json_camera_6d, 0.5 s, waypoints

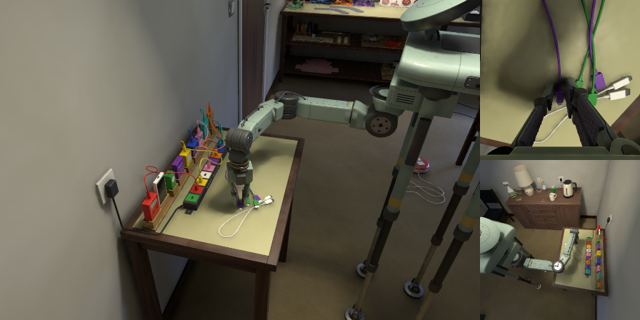R -1 141 1264, 0 84 54, 99 -7 10, 20. Base. Camera 872, 0 -81 -58
{"arm": {"position": [-0.001, 0.141, 1.264], "rotation": [-0.120, -0.540, 0.833, 0.993, -0.069, 0.098], "gripper": 0.020}, "base": [0.000, 0.000, 0.000]}

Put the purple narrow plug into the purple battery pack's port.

{"arm": {"position": [-0.001, 0.143, 1.265], "rotation": [-0.119, -0.540, 0.833, 0.993, -0.069, 0.098], "gripper": 0.000}, "base": [0.000, 0.000, 0.000]}
